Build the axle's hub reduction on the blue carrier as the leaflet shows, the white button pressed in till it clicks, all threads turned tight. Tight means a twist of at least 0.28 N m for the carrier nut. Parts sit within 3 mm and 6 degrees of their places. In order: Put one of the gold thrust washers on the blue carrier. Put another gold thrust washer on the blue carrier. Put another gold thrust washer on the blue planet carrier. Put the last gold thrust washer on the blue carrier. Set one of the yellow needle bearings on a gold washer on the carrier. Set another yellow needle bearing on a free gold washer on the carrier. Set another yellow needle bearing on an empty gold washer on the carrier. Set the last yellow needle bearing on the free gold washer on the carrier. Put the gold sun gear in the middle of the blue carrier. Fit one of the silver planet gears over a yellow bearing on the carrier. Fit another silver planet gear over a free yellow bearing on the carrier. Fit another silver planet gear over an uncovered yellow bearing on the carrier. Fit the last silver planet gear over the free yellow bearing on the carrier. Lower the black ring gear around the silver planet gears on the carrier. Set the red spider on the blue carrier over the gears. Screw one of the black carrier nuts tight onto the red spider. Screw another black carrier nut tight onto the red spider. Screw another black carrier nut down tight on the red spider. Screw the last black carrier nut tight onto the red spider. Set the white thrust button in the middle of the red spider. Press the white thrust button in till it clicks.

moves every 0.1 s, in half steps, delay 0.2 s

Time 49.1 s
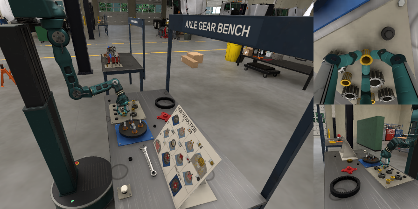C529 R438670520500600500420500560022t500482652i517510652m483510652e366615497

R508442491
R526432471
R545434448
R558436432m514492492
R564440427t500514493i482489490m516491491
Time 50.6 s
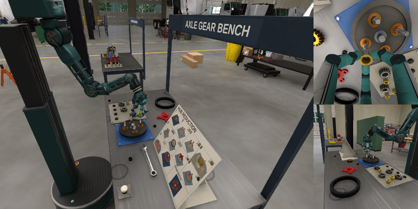C529 R474644477499600500420499560022t500482652i517510652m483510652e398607492

hold
Ri485491492m514493493
R500514500i485491492
R500538500
R498552502
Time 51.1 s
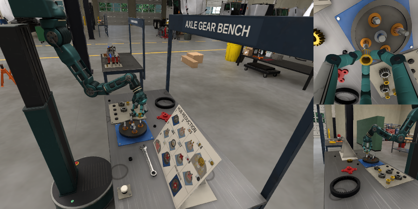C529 R474645477500600500420500560022t500482653i517510652m483510652e397608492

R498548502
R500540500
R500532500
R500530500
R500530502t500514494i483490491m516492492
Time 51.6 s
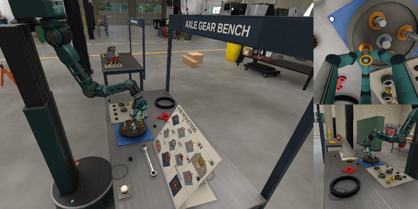C529 R474656477500600500420500560022t500482653i517510652m483510652e395608492

R500522502t500507497i491495496m508496496
Rt500499500i499500500m500500501
Ri501500500m499501500
Rt500499500i501501500m499501500
Rt500499499i502501499m498501499
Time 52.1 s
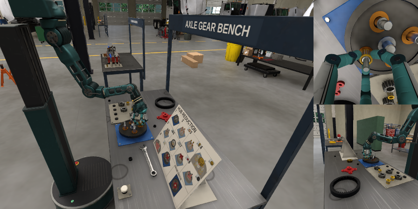C529 R474661477500600500420500560025t500480653i518510653m482511653e394609492

Rt500498500i502501500m498501500
Rt500493499i505503499m495503500
Rt500494500i504502500m497502500
hold
Rt500499500
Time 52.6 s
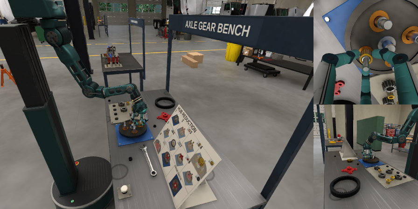C529 R474661478500600500420500560035t500474652i522513652m478513652e394609492

hold
Rm499500500
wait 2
R500470500
R497440504
R491432525500496500500
R484444550500494500500
